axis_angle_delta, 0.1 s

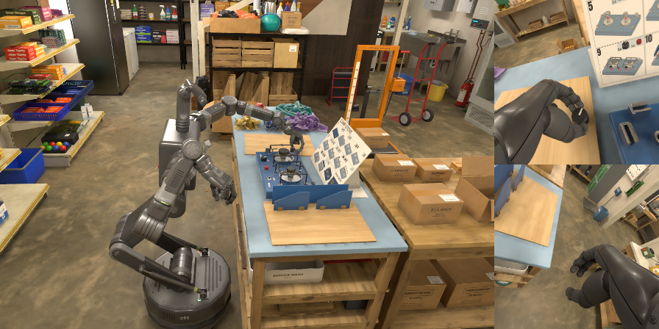R 203 -464 243, 0 0 -100, 94 -34 0, 26, tips 15 26 125, 24 67 125, 6 68 125, -10 40 66, -21 39 60. L 670 341 32, 8 -34 -94, -97 -23 0, 26, tips 15 -26 125, 25 -67 126, 6 -67 126, -10 -40 66, -21 -39 59. Base. Camera 185 -1485 962, 9 87 -49, 100 -8 3

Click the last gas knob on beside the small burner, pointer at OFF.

right position: 0.0 0.0 0.0; rotation: 0.51 -0.86 -0.05 0.1; gripper: 2.6; thumb: 0.0 0.0 0.0; index: -0.1 -0.1 0.0; middle: 0.0 0.0 0.0; little: 0.0 0.0 0.0
left position: -0.1 -0.1 -0.2; rotation: 0.20 0.97 -0.12 0.3; gripper: 1.0; thumb: 0.3 -2.9 -1.2; index: -0.3 1.2 -0.5; middle: 0.0 1.2 -0.7; ring: 0.0 0.0 -0.3; little: 0.0 0.0 -0.3
base: 0.0 0.0 0.0
